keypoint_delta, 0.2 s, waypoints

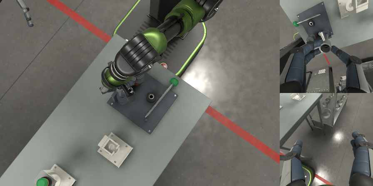R -477 1168 527, -12 61 -78, -99 -2 14, 126, tips 0 -75 146, 12 74 147, -12 74 147. L -64 1036 246, 0 100 0, -89 0 -46, 22, tips 0 19 144, 12 -20 146, -12 -20 146. Base. Camera 1309, 0 98 21, 100 0 0

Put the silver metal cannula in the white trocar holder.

R500500499500500500500500500i500500500 L489450470515500507489500493t500481492i500517494m500516495 B500501500
